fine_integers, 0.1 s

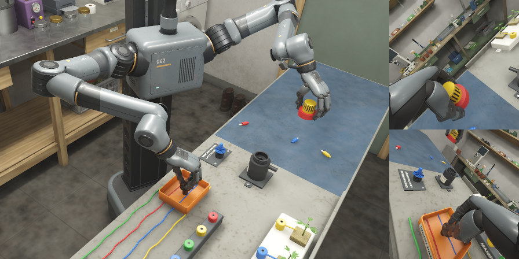R 553 -184 63, 3 5 -100, 53 85 6, 7, tips 16 33 124, 24 57 126, 6 56 124, -13 50 121. L 554 284 198, 0 0 -100, -97 -25 0, 50, tips 16 -12 124, 27 -80 125, 6 -78 124, -15 -72 121. Base. Camera 1234 -654 887, -65 46 -60, 51 86 10
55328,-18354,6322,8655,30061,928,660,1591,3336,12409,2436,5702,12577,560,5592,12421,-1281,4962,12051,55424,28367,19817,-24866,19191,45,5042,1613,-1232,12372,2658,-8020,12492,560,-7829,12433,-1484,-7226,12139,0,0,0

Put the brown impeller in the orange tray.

55290,-18356,7058,8847,30019,1000,1359,1697,2829,12359,2486,6453,12527,560,6192,12422,-1331,5615,12051,55427,28374,19832,-24866,19191,44,3541,1989,-4187,11837,2463,-6171,12166,560,-6816,12223,-1510,-7218,12143,-11,0,-3
